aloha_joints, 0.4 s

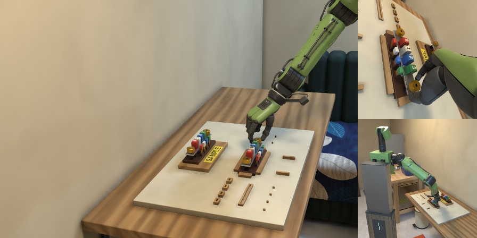R joints -45 59 89 -10 52, 271 -514 890, 4 -20 -98, 100 0 4, 17, tips 14 24 124, 15 69 125, 7 44 70, -10 41 62. Torso joints 886. Base. Camera 1132 647 1491, -42 -84 -34, -89 46 -5
[-0.780, 1.035, 1.558, -0.171, 0.908, 0.18, 0.014, 0.024, 0.124, 0.015, 0.069, 0.125, 0.007, 0.044, 0.070, -0.010, 0.041, 0.062, 0.886, 0.000, 0.000, 0.000]

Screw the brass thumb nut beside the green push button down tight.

[-0.780, 1.036, 1.559, -0.174, 0.915, 0.11, 0.015, 0.029, 0.124, 0.015, 0.066, 0.125, 0.006, 0.044, 0.073, -0.010, 0.041, 0.066, 0.886, 0.000, 0.000, 0.000]
